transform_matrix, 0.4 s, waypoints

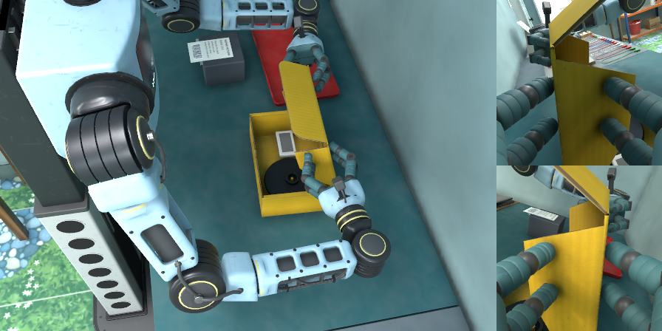R 428 -107 190, -13 99 -5, 95 13 29, 35, tips 19 -25 131, 19 26 131, -19 26 131, -19 -26 131. L 438 98 189, -22 -97 -5, -93 22 -29, 35, tips 18 26 131, 19 -26 131, -19 -25 131, -19 26 131. Base. Camera 195 -658 1022, 8 55 -83, 99 -16 -1
right matrix: -0.292 0.948 -0.125 0.428 0.014 0.135 0.991 -0.107 0.956 0.288 -0.052 0.190; gripper: 0.035; thumb: 0.019 -0.025 0.131; index: 0.019 0.026 0.131; middle: -0.019 0.026 0.131; ring: -0.019 -0.026 0.131
left matrix: -0.295 -0.931 -0.216 0.438 0.012 0.223 -0.975 0.098 0.956 -0.290 -0.054 0.189; gripper: 0.035; thumb: 0.018 0.026 0.131; index: 0.019 -0.026 0.131; middle: -0.019 -0.025 0.131; ring: -0.019 0.026 0.131
base: 0.000 0.000 0.000

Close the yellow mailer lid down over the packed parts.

right matrix: -0.568 0.800 -0.193 0.397 0.031 0.255 0.966 -0.105 0.822 0.543 -0.170 0.171; gripper: 0.032; thumb: 0.019 -0.025 0.130; index: 0.019 0.023 0.130; middle: -0.019 0.025 0.131; ring: -0.019 -0.025 0.131
left matrix: -0.568 -0.770 -0.290 0.408 0.026 0.335 -0.942 0.097 0.823 -0.542 -0.171 0.170; gripper: 0.034; thumb: 0.019 0.026 0.131; index: 0.019 -0.025 0.130
